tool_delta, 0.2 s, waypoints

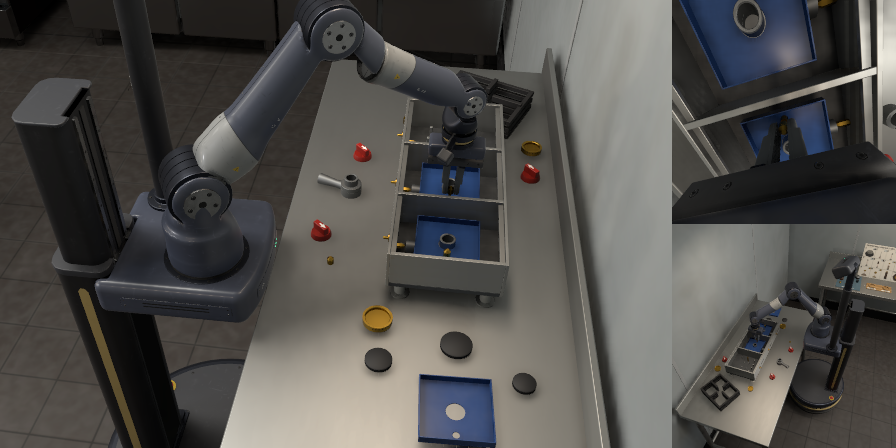R 238 981 1193, -1 100 -1, -99 -1 14, 13. Base. Camera 1095, 0 67 74, 100 0 0

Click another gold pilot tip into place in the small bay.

R499501512500500500487 B500500500
